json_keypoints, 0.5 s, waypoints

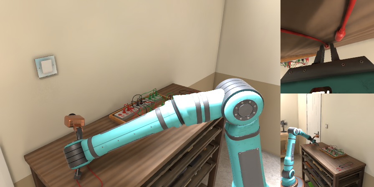R 588 513 16, 76 -27 -59, 33 94 0, 20. Base. Camera -187 695 632, 77 -48 -41, -54 -84 -1
{"arm": {"points": [496.3, 545.3, 87.0, 580.9, 494.3, 16.0, 594.2, 531.9, 16.1]}, "base": [0.0, 0.0, 0.000]}

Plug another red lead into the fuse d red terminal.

{"arm": {"points": [495.8, 539.8, 103.2, 584.0, 499.4, 31.8, 590.9, 518.2, 32.6]}}
